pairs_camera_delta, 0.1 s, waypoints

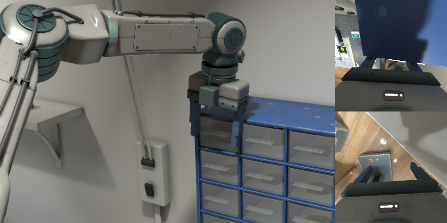R 163 771 254, 5 96 29, 19 27 -94, 110. L 94 47 1067, -3 92 39, 82 24 -52, 82. Camera 1639, -5 -96 -29

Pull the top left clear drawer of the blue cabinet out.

R: position x=+0 y=+0 z=+0 rotation rx=+0.1 ry=+0.0 rz=+0.0 | L: position x=+1 y=+0 z=+0 rotation rx=+0.0 ry=+0.1 rz=+0.1 grip=-40
